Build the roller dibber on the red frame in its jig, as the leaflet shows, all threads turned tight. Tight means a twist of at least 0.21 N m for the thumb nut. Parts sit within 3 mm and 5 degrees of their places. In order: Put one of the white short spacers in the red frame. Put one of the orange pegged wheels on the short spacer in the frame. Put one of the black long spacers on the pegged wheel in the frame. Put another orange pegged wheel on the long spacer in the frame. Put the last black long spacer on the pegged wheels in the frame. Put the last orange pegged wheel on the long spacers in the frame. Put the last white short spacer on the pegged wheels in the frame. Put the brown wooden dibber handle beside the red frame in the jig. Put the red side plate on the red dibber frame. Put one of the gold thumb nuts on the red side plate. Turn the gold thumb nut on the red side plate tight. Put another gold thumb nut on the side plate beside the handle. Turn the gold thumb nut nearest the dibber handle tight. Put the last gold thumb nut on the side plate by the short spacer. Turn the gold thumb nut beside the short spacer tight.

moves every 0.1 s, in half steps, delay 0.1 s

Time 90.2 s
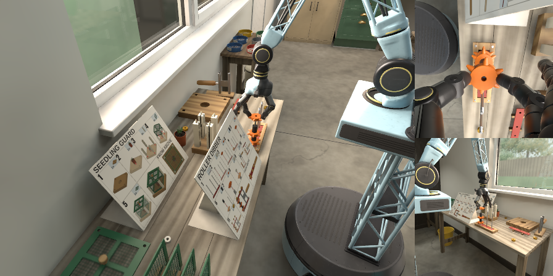C538 R551672511498600493406500534041t500467676i530594676m500531678r470595676e610503509

R500500500
hold
hold
R500508500
R500518500
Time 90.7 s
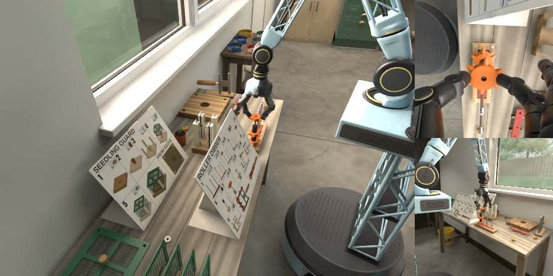C538 R550673511498600493406500534041t500467676i530594676m500531678r470595676e609503509

R500528500
R500534500
R501532502
R501524502t500506499m500491498
R500512500t500502500m500497500
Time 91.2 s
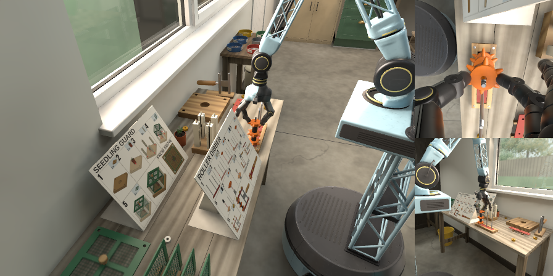C538 R550680511498600493406500534041t500467676i530594676m500531678r470595676e603507511

R500506500t500499500m500501500
hold
Rt500499500m500501500
Rt500499500m500501500
Rt500497500m500503500
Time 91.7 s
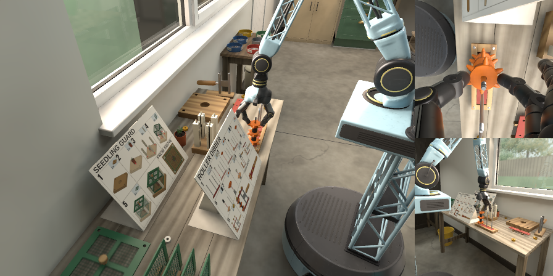C538 R550682511498600493406500534044t500465676i530594676m500533678r470595676e602508511

Rt500492500i500510495m500506500r500510495
Rt500494500i500517491m500506500r500517491
Ri500517490r500517490
Ri500516489r500516489
R500484500t500504500i500516488m500496500r500515489
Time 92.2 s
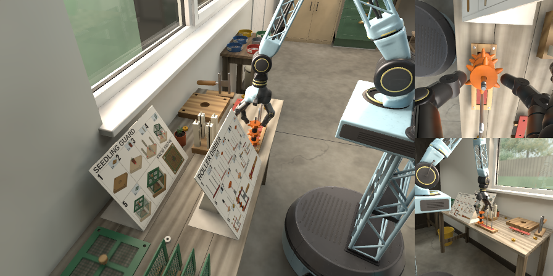C538 R550682511498600493406500534056t500459676i530609668m500539678r470610668e602508511

R500454500t500507500m500492500
R502420499t500510500i500506495m500489500
R501398502t500502500i500501499m500497500
R498394501t500506499i500497503m500492498r500498502
R496408498t500502500i500501500m500498500r500500499
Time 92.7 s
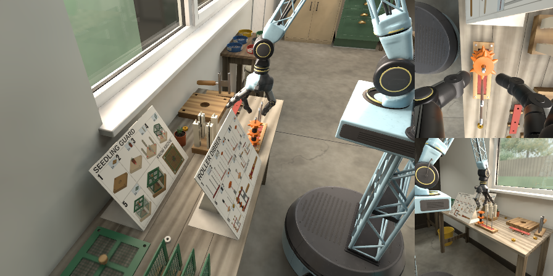C538 R550667511497600494406499534041t500466676i530624657m500530678r470625657e614500507

R490428495499502498500t500501500m500499500
R475446490501506497500t500505499i500499500m500494499r500500499
R456456483501512497500t500501500i500500499m500500501r500503497
R436464474499516498500m500499500
R419470466499520498500t500505499i500502498m500494498r500504497
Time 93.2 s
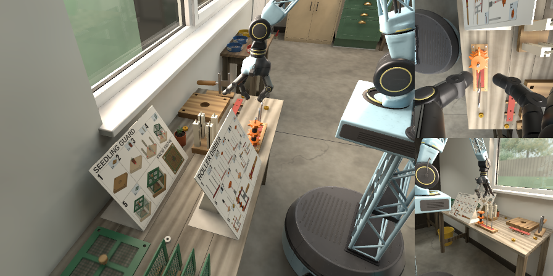C538 R543647508498600494408500540033t500470675i530620661m500526678r470619662e625494499

R404478457501524497500t500501500m500501500r500503497
R394484449501526497500r500505496
R393492445502528499500t500499501i500506495
R397498443500530500500
R400502436500530500500i500505496
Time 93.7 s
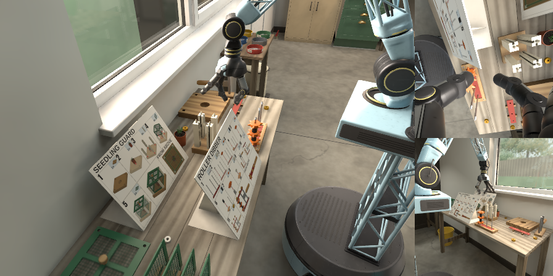C538 R517642495499600496420502561032t500471676i530621661m500526678r470624657e610499496

R400506433500530500500i500503497
R403512427502530499500
R410516422502530499500i500501499
R415518416501530502500
R421520413501530502500
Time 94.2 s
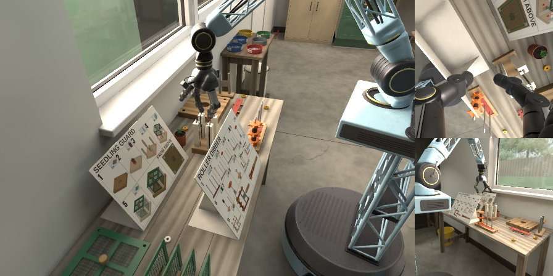C538 R492645475500600497441503581033t500471676i530625657m500526678r470624657e590511487

R426524410501532502500
R432530406501532502500
R438532404501530502500
R445532400502530499500e451556441
R450536396502530499500
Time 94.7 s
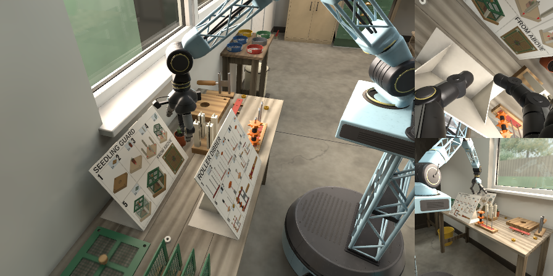C538 R474652450500600498467502594033t500471676i530625657m500526678r470624657e575525471

R456540395501528502500
R462542393501528502500
R468546395501528502500
R472550394501526502500
R476554396501526502500
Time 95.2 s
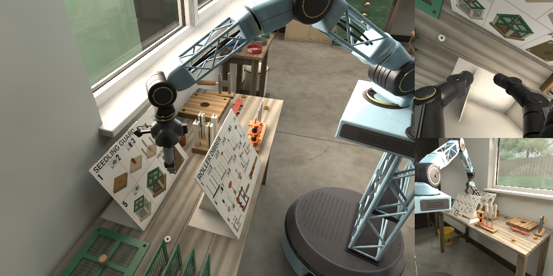C538 R464662424500600500491500600033t500471676i530625657m500526678r470624657e564542452

R482558398499524503500
R485564403499522503500
R487568409500522500500
R489570419500520500500
R491574434501516502500
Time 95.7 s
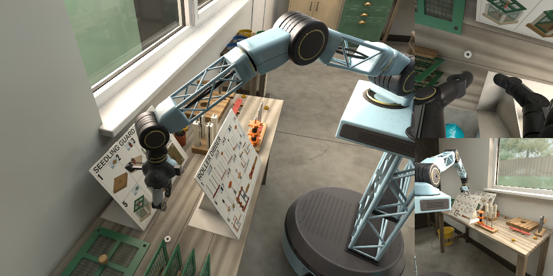C538 R459680395501600501516499599033t500471676i530625657m500526678r470624657e559563434

R496570450499510503500
R497568466498506501500
R497564481498504501500
R498560494
R500544500
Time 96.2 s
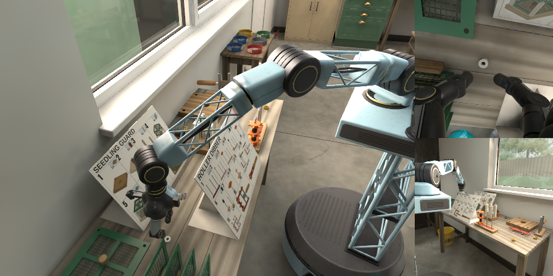C538 R458699385501600501524499597033t500471676i530625657m500526678r470624657e556582426

R501520502
R500504500
hold
hold
R501520502
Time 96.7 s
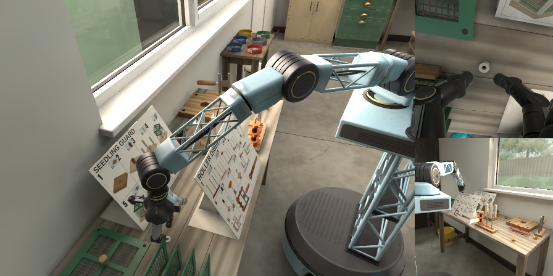C538 R458703385500600501523499597033t500471676i530625657m500526678r470624657e555585425

R501540502
R501548502
R500540500
R501528502
R501520502
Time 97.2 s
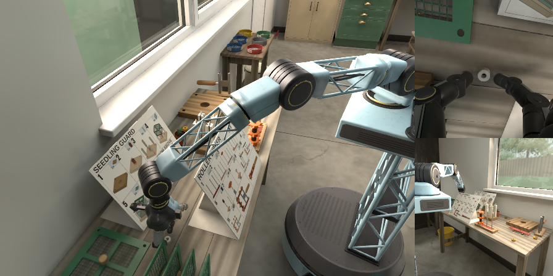C538 R458713385500600501523499597033t500471676i530625657m500526678r470624657e554592425

hold
R500502500
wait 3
Rt500501500m500499500
Rt500505500m500496500
hold
Rt500505500m500496500
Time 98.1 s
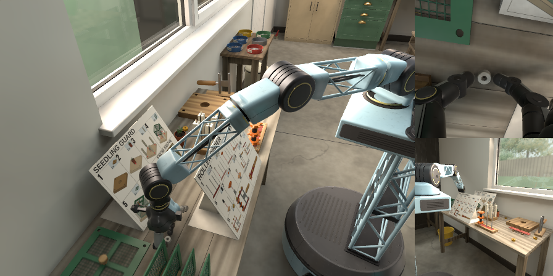C538 R458714384500600500523500597028t500473676i530625657m500524678r470624657e554593425

Rt500505500m500496500
Rt500505500m500496500
Rt500505500m500496500
Rt500501500m500500501
Rt500503499i500498502m500496499r500498501
Rt500506498i500493506m500491497r500494505
Rr500493506
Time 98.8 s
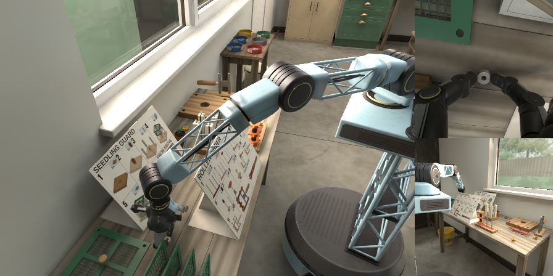C538 R458714384500600500523500597020t500477676i530625657m500520678r470624657e554593425

Rt500507498i500492506m500491497r500492506
Ri500492506r500492506
Ri500492506r500492506
Ri500492505r500492505
Ri500492505r500492505
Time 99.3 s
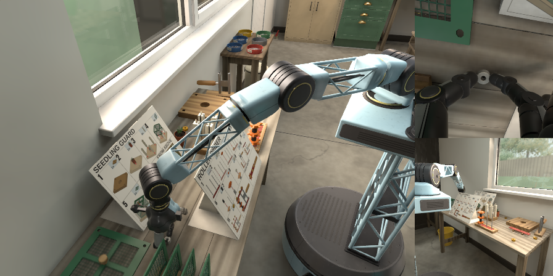C538 R458714384500600500523500597018t500478676i530612667m500519678r470612667e554593425

R499500503i500492505r500492505
R499496503i500492505r500492505
R501484502
R501466502
R503448508
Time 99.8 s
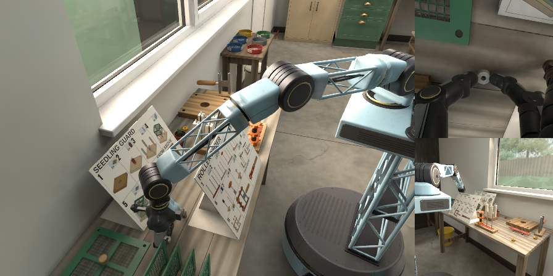C538 R458713385500600501523499597017t500478676i530601674m500519678r470600674e554592425

R503440519500496500500
R504430540500490500500
R507426559500486500500
R509424577500482500500e507410552
R512424590502480499500e510412560
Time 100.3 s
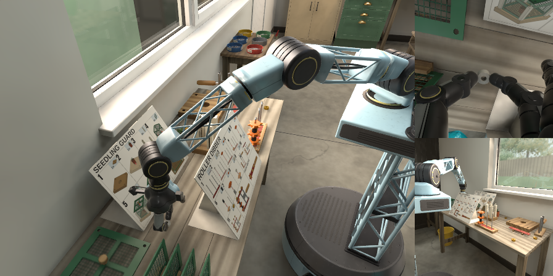C538 R459697393499600500517500598017t500478676i530599675m500519678r470599675e556575430

R515428597502478499500
R519432600501476497500
R522438600501476497500
R524440604501476497500
R530442602501474497500
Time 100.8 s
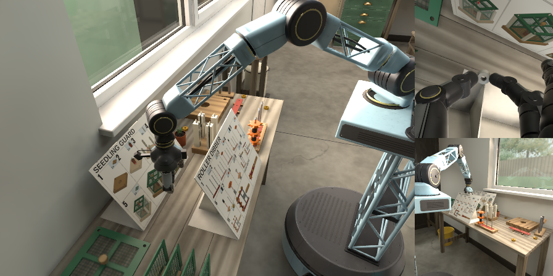C538 R463679418499600501496499600017t500478676i530599675m500519678r470599675e560552447

R533444603502472499500
R537446602502472499500
R542448599499472498500
R548450597499472498500
R553452597501472497500
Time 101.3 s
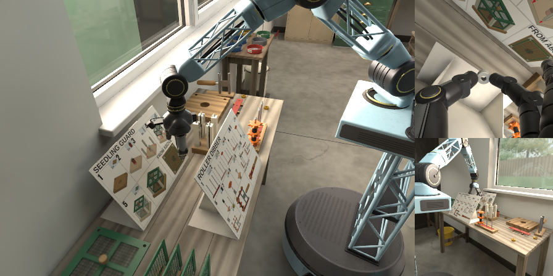C538 R471664445499600500471499596017t500478676i530599675m500519678r470599675e568533465

R559452593501472497500
R564456592502470499500
R570458591502470499500e561444561
R576462585501470497500e563448557
R581466581501470497500
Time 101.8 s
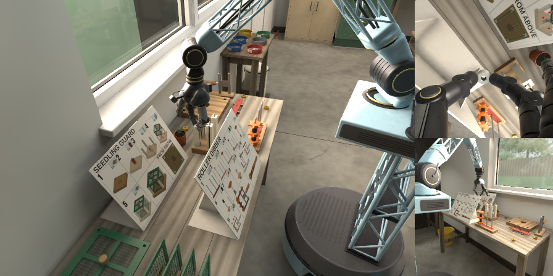C538 R487652471499600501446499584017t500478676i530599675m500519678r470599675e583516481

R587468577499470498500
R593472571499472498500
R596476569501472497500
R599482562501470497500
R603488560501470497500
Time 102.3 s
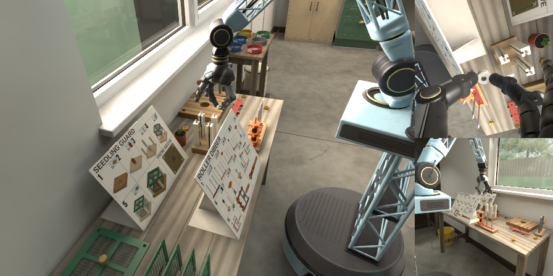C538 R511644491499600500425499566017t500478676i530599675m500519678r470599675e602503492

R603498557501472497500
R602506551499474498500
R595514544499476498500
R584522539502480499500
R568534528502484499500
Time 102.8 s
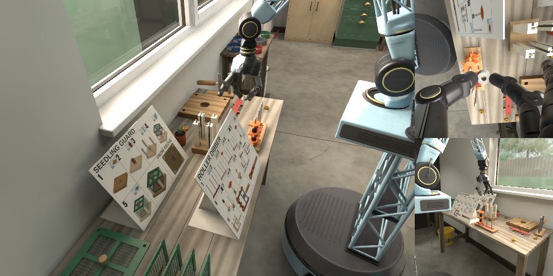C538 R535643505499600500411499546017t500478676i530599675m500519678r470599675e621495496

R552544521501488497500
R537552517501492497500
R524558511500494500500
R512558504
R504550502
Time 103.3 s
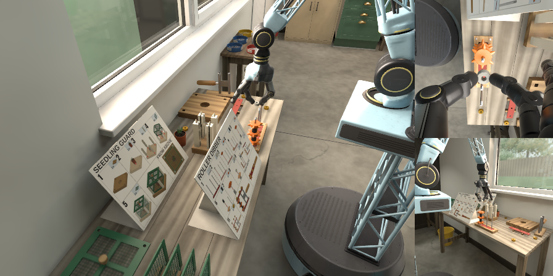C538 R550656512500600500406500534017t500478676i530599675m500519678r470599675e621495500

R500530500
hold
hold
R500500500
hold
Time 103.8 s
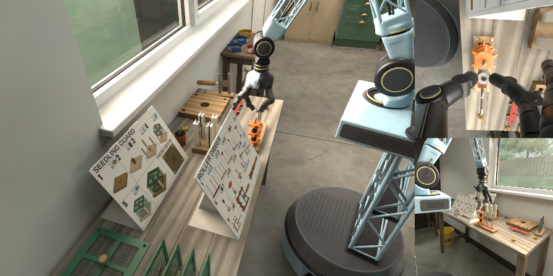C538 R551663512500600500406500534017t500478676i530599675m500519678r470599675e616498502

R500510496
R496524491
R495534492
R497532495
R502524499
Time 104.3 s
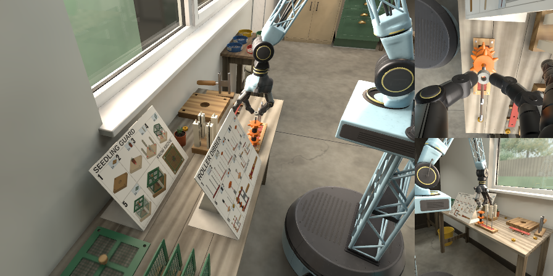C538 R550668510500600500406500534017t500478676i530599675m500519678r470599675e611500503

R502520499500500500500
R500516500
R498508501
hold
hold
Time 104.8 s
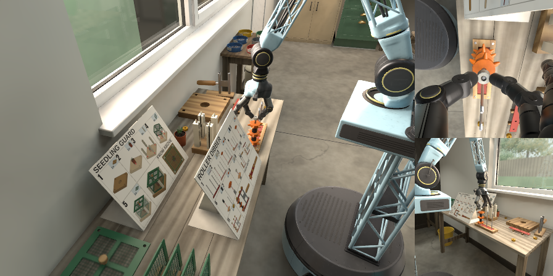C538 R550673510500600500406500534017t500478676i530599675m500519678r470599675e607503504

hold
R500510500
R500520500
R500526500
R500522500t500505499m500493498
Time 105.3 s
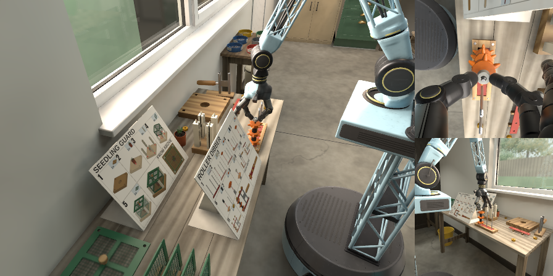C538 R550676510500600500406500534017t500478676i530599675m500519678r470599675e605504504

R500514500t500502499m500498499
R500506500t500499500m500501500
R500502500
Rt500499500m500501500
Rt500499500
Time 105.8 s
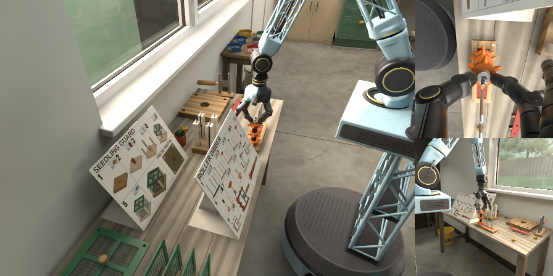C538 R550678510500600500406500534020t500477676i530599675m500521678r470599675e602506505

Rt500497500m500503500
Rt500493500i500508495m500506500r500508495
Rt500495500i500514491r500515491
Ri500515490r500516490
R502498499i500515489r500514490
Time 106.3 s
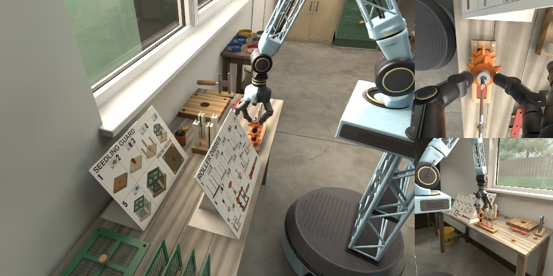C538 R550678510500600500406500534031t500471676i530609669m500526678r470610669e602506505

R502482499i500512491r500509493
R500462500i500508493
R501452502i500504496r500505496
R501458502r500504496
R500474500i500505496
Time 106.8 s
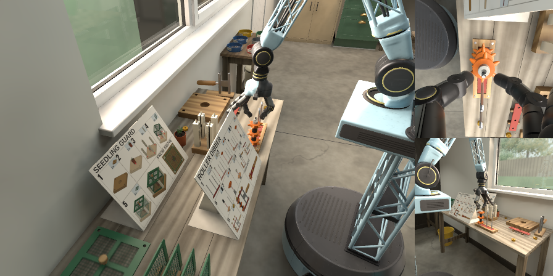C538 R550671510500600500406499534033t500471676i530620661m500527678r470621660e608502503

Ri500505496r500504496
hold
Ri500503497
Rr500503497
Rt500493502i500498502m500507502r500499500
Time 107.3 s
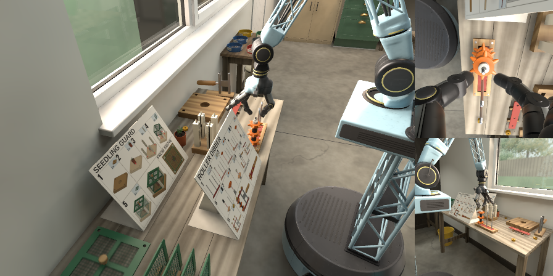C538 R550668510500600500406500534033t500471676i530624658m500527678r470621660e611500503

Rt500475506i500488510m500525505r500494505
Rt500456505i500477516m500541504r500483511
Rt500446498i500471517m500551498r500476513
Rt500461495i500478512m500536496r500480510
Rt500478494i500488505m500523495
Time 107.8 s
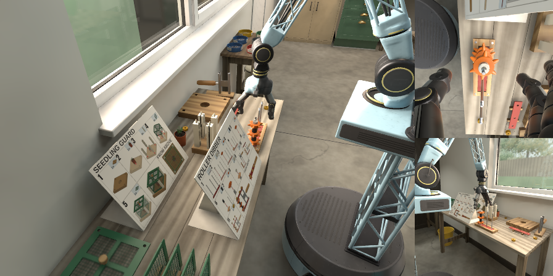C538 R550668510500600500406500534129t500424681i530598675m500576682r470597676e611501503

Rt500488495i500495502
Rr500499500
R498498501t500497498i500499500m500500499r500498500
R495486508503504501500t500503500i500495500m500496500r500495500
R489470516504508500500t500507500i500492500m500493500r500493500
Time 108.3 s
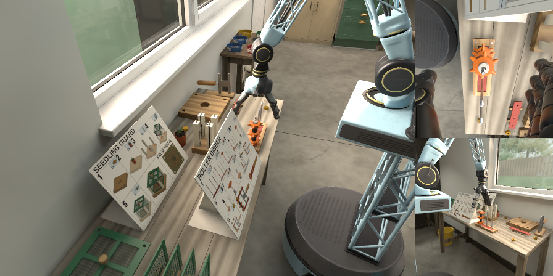C538 R550668511500600500406500534152t500409676i530590678m500589678r470589678e611500503

R479466530510514501500t500509500i500491500m500491500r500491500
R466476548514522503500t500510500i500491500m500490500r500490500
R457488559517526504500t500509499i500490499m500490499r500490499
R456496564518528503500t500508499i500490499m500490499r500490499
R457502566519528504500t500506500i500490500m500490500r500490500e460518485
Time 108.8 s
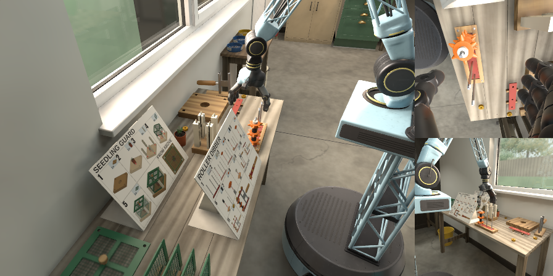C538 R542662522499599511414493550128t500423676i530573678m500573678r470573678e611500498

R457508566519526507500t500506500i500490500m500490500r500490500
R459512566520524509500t500507500i500489500m500489500r500489500
R458512565520524509500t500508500i500489500m500489500r500489500
R458512565518524510500t500509500i500489500m500489500r500489500
R461514568518524510500t500509500i500489500m500489500r500489500
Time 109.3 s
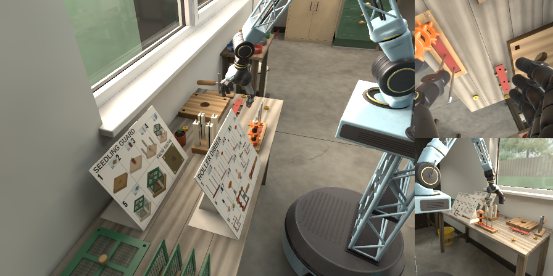C538 R530664539497596527429479567102t500432676i530557678m500557678r470557678e599505494

R461516568518522510500t500510500i500489500m500489500r500489500
R461518565519522511500t500510500i500488500m500489500r500489500
R462518567518522513500t500510500i500488500m500489500r500489500
R463518569518520513500t500510500i500488500m500488500r500488500
R464520570516520514500t500510500i500495500m500495500r500495500
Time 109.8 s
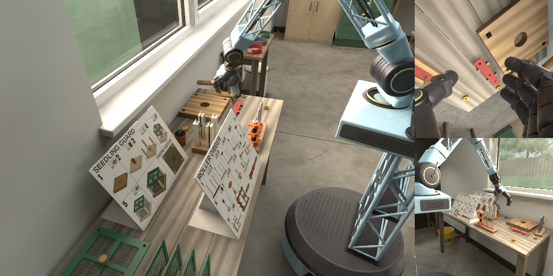C538 R519668558496591541447463576071t500446676i530540678m500540678r470540678e585515489

R465520568516520514500t500511500i500495500m500495500r500495500
R466520569516520514500t500511500m500496500r500497500
R468520568516520514500t500512500r500497500
R469522570514520515500t500502499i500498500r500498500
R470522572514520515500t500501500i500499500r500499500
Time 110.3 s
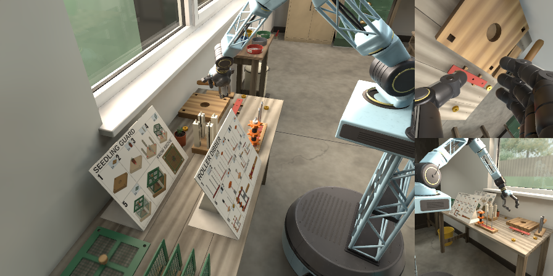C538 R510673576495584553468448579049t500461676i530533678m500533678r470533678e571528484

R470522572514518515500t500503500
R470522572514518515500t500502500m500499500r500499500
R474520571514518515500t500505499i500498500m500498500r500497500e457564504
R475520573511516514500t500502500i500500501m500501500r500501500e462564510
R478520576511516514500t500502500i500501500m500501500r500501500e464566514
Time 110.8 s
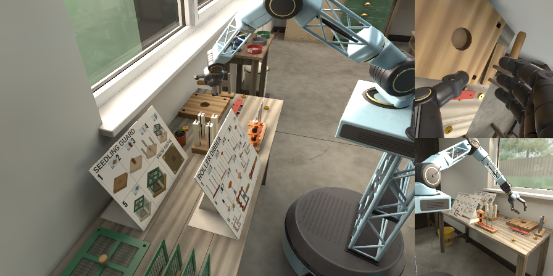C538 R502678593494578562487438577045t500463676i530532678m500532678r470532678e559544484

R479522575510516512500i500501500
R482520576510514512500t500501500
R485520576509512511500
R486520575508510509500
R490518578505508508500
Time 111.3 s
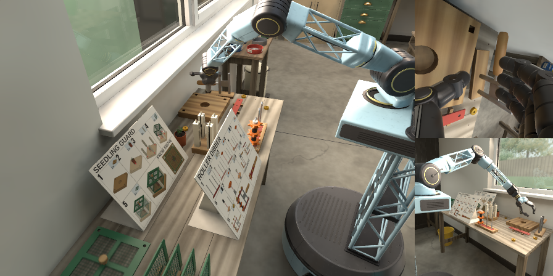C538 R496683615496572570506431572044t500465676i530532678m500532678r470532678e551561491

R495516574504506507500
R498512570503504505500
R500516555
R500522538
R501516521
